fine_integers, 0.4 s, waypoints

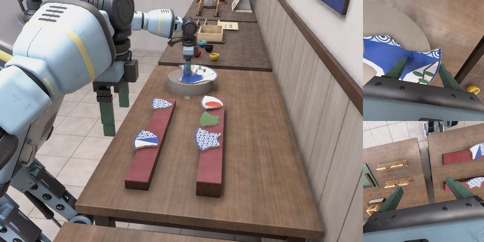R 376 -254 309, 0 0 -100, 0 100 0, 110. L 474 704 68, 2 16 -99, -2 99 16, 81. Base. Camera 543 -831 625, -6 87 -49, 100 7 2
37579,-25373,30870,-8,31409,8,11000,47387,70424,6784,-315,31100,2545,8096,0,0,0

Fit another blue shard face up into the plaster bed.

37599,-25400,30856,-8,31411,12,11000,47390,70662,6901,-289,31114,2484,8033,4,-5,-2
